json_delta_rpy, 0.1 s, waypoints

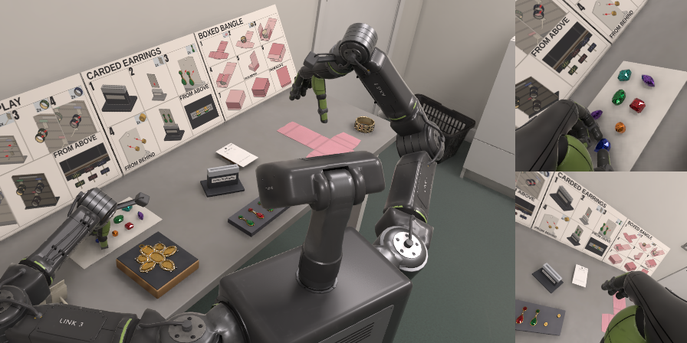R 439 -287 1173, 0 0 -100, 100 0 0, 96, tips 15 -12 123, 21 106 124, 4 106 125, -13 107 122, -28 104 102. L 558 200 853, 0 -1 -100, -100 8 0, 5, tips 18 -31 106, 18 -60 108, 6 -43 73, -10 -41 65, -22 -39 59. Base. Camera -416 447 1790, 66 -47 -59, -53 -85 8

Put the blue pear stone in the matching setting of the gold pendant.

{"right": {"position": {"x": 0.1, "y": 0.1, "z": 0.0}}, "left": {"position": {"x": 0.0, "y": 0.0, "z": -0.3}, "rotation": {"roll": 0.0, "pitch": -0.1, "yaw": 0.7}, "grip": 0.00, "thumb": {"thumb_x": 1.0, "thumb_y": -4.6, "thumb_z": -1.9}, "index": {"index_x": 0.5, "index_y": 5.0, "index_z": -2.0}, "middle": {"middle_x": 0.0, "middle_y": 0.0, "middle_z": -3.0}, "ring": {"ring_x": 0.0, "ring_y": 0.0, "ring_z": -2.9}, "little": {"little_x": 1.1, "little_y": 0.0, "little_z": -2.7}}, "base": {"forward": -0.1, "left": 0.2, "turn_left": 0.0}}
